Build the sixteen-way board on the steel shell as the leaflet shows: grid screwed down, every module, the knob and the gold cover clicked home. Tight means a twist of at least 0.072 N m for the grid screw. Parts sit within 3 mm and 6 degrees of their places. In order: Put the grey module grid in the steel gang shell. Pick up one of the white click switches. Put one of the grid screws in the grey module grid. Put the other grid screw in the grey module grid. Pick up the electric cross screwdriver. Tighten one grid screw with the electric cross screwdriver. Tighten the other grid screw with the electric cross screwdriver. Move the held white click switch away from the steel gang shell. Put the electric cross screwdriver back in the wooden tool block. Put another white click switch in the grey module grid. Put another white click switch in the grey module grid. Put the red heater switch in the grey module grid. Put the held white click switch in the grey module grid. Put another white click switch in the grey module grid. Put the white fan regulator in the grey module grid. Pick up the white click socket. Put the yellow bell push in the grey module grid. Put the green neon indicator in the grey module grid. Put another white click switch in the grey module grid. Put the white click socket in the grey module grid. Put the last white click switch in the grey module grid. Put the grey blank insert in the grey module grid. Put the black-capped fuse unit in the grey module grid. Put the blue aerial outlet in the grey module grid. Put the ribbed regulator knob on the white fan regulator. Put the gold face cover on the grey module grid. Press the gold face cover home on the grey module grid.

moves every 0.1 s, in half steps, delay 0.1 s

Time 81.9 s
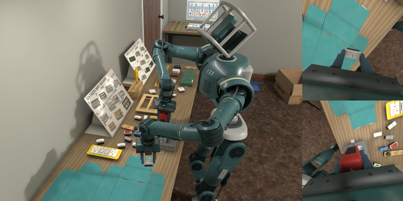C532 R511708537494599489405499532042e507632614 L489727481500600499600500504044e548648440

hold
hold
R502510499
hold
hold
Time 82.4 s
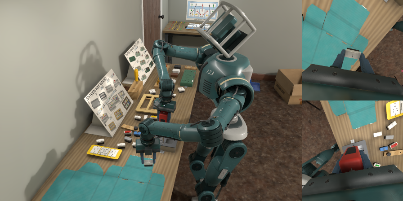C532 R511708537495599488405499532042e507632615 L489727481500600499600500504044e548648440

R503510497499502498500
hold
hold
hold
R502510499497502497500
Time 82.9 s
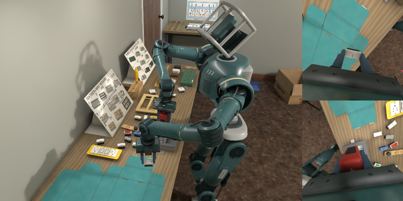C532 R511708537494599489406498533042e507632614 L489727481500600499600500504044e548648440

hold
hold
hold
hold
R504510499497502497500
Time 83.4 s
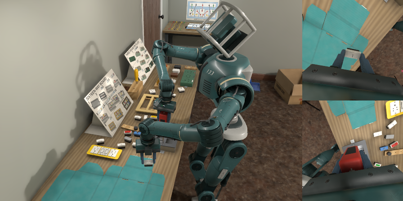C532 R511708537495599489406499534042e507633614 L489727481500600499600500504044e548648440

hold
hold
R498498499500500500500
hold
hold
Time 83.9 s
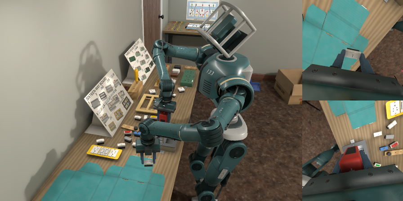C532 R511708537494599489406499533042e507633614 L489727481500600499600500504044e548648440

R500498500
hold
hold
R500498500500496500500
R500496500500492500500
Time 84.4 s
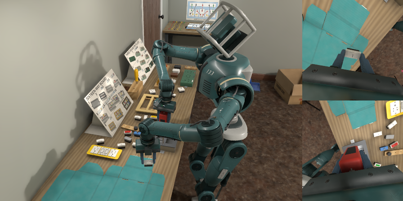C532 R511708537495599489406499533042e507633614 L489727481500600499600500504044e548648440

R500494500
R500490500
R500486500
R500490500
R500494500
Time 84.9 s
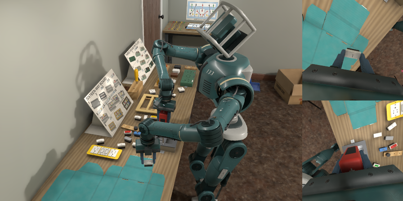C532 R511706537495599488405499530042e507632615 L489727481500600499600500504044e548648440

hold
hold
hold
R502482501
R501462502
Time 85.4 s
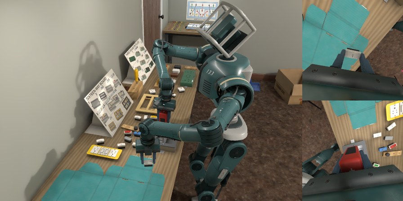C532 R511705537495599488405499530042e507631615 L489727481500600499600500504044e548648440

R497446510
R493442523
R484446554
R475452582500498500500
R468464607
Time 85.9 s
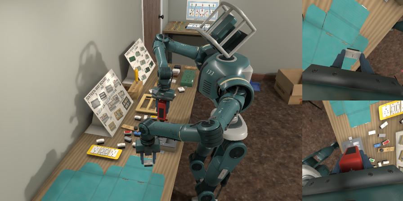C532 R508691547495599488405498530042e509625628 L489727481500600499600500504044e548648440

R463474621
R462486626501500498500
R464494627501498498500e542514617
R463500629e551516614
R462500626500498500500e557520603
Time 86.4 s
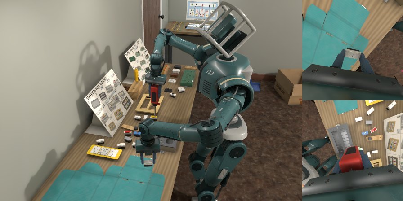C532 R499688577495599488404499529042e516627654 L489727481500600499600500504044e548648440

R461500628e561524594
R461500628e564524584
R461498628
R461498628501498498500
R463500629
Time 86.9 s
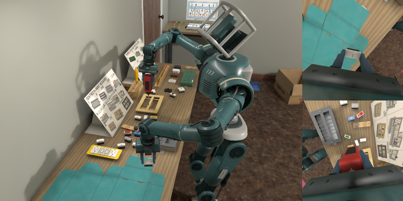C532 R488688614496599487404499528042e536635681 L489727481500600499600500504044e548648440

R461500628
R461498628
R461498628500498500500e537510524
R462500626e528508517
R462500626e514504508
